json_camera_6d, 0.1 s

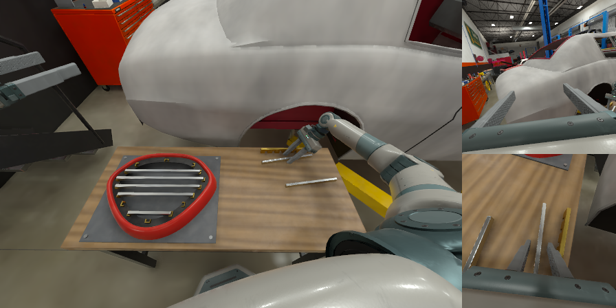R 298 18 906, -50 61 61, -17 -76 62, 44. L -431 -219 420, 43 -65 63, 90 34 -26, 128. Base. Camera 731, 0 -63 -77
{"right": {"position": [0.298, 0.018, 0.906], "rotation": [-0.846, -0.210, -0.490, -0.172, -0.762, 0.624], "gripper": 0.044}, "left": {"position": [-0.431, -0.219, 0.420], "rotation": [0.044, -0.679, -0.733, 0.903, 0.341, -0.261], "gripper": 0.128}, "base": [0.000, 0.000, 0.000]}

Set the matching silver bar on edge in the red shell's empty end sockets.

{"right": {"position": [0.298, 0.021, 0.909], "rotation": [-0.847, -0.209, -0.489, -0.172, -0.762, 0.624], "gripper": 0.044}, "left": {"position": [-0.431, -0.219, 0.419], "rotation": [0.044, -0.678, -0.733, 0.903, 0.340, -0.261], "gripper": 0.128}, "base": [0.000, 0.000, 0.000]}
